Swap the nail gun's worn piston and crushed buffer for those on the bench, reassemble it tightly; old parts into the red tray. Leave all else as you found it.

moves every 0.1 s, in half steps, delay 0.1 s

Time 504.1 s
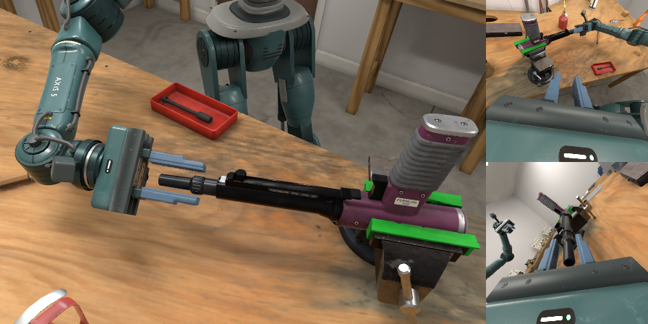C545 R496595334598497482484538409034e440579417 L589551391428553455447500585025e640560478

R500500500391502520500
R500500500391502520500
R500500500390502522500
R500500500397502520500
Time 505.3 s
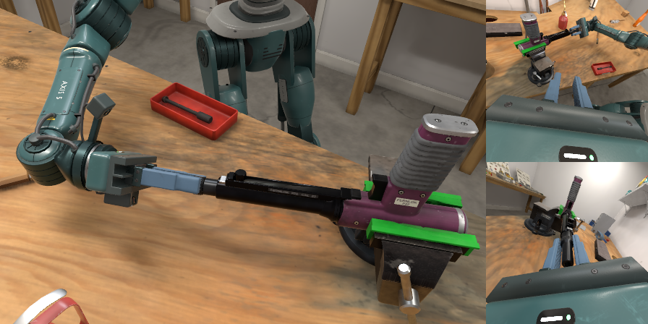C545 R496595334598497482485433427023e443583418 L589551391428553455447500585025e640560478

R500498500541498492500
R500498500580498484500
R500498500599498480500
R500498500601498479500
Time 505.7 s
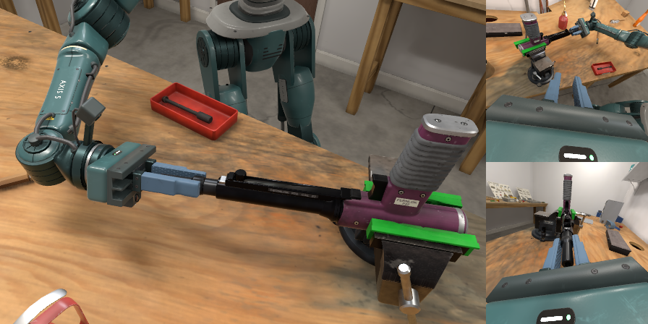C545 R496595334598498482482476405023e442581418 L589551391428553455447500585025e640560478

R500498500601498479500
R500498500601498479500
R500498500601500479500
R500498500601500479500
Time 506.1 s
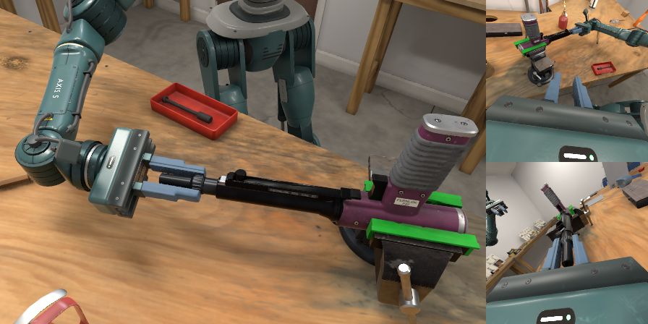C545 R496595334598497483486550414023e441579417 L589551391428553455447500585025e640560478

R500498500601500479500
R500498500600498481500
R500498500602498482500
R500498500600500481500
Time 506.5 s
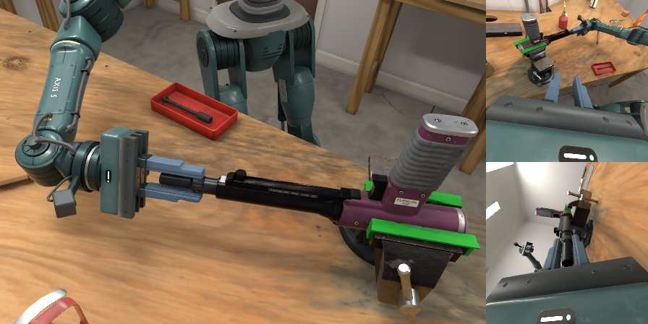C545 R496595334598497483498596472023e440577416 L589551391428553455447500585025e640560478

R500498500600500481500
R500498500601500479500
R500496500601498479500
R500496500601498479500
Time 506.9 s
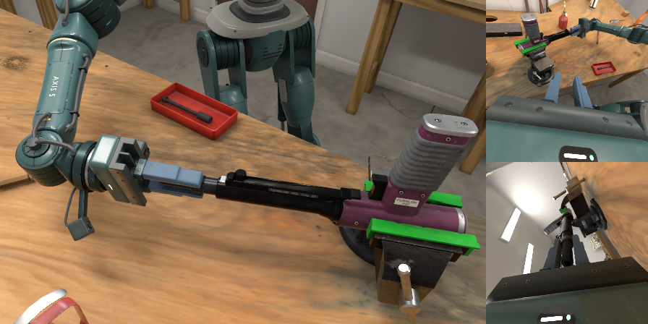C545 R496596334598497482510589545023e439575416 L589551391428553455447500585025e640560478

R500496500601498479500
R500496500601500479500e491484497
R498494499600500481500
R498494499601500479500
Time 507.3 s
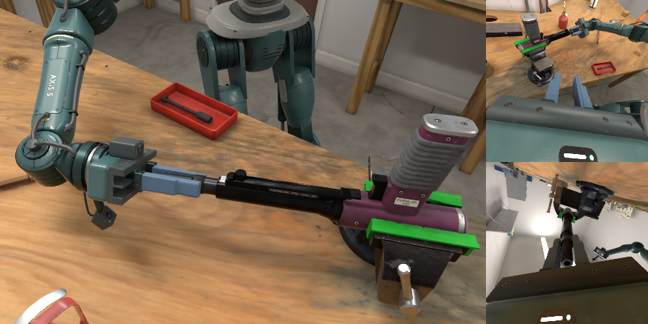C545 R496596334599498483517533593023e438572415 L589551391428553455447500585025e640560478

R498494499603500480500
R499496497599500480500
R499500497564500487500
R500504500
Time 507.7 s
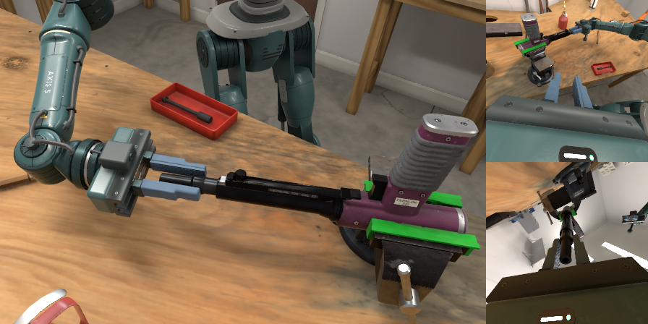C545 R496595334598497483515470594024e438571414 L589551391428553455447500585025e640560478

hold
hold
hold
R500502500536500494500
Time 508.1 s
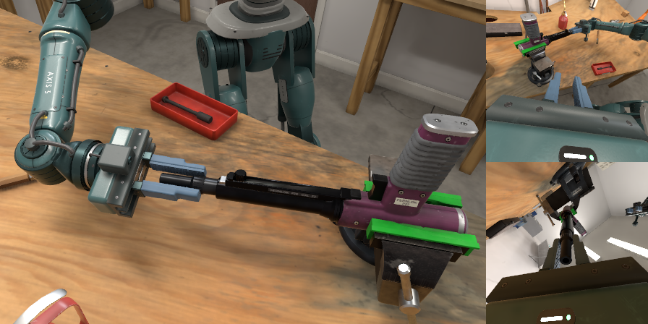C545 R496595334598497482516468593024e438571414 L589551391428553455447500585025e639560478

R500502500571500487500
R500500500584500486500
R499500502586500484500
R499500502589498483500
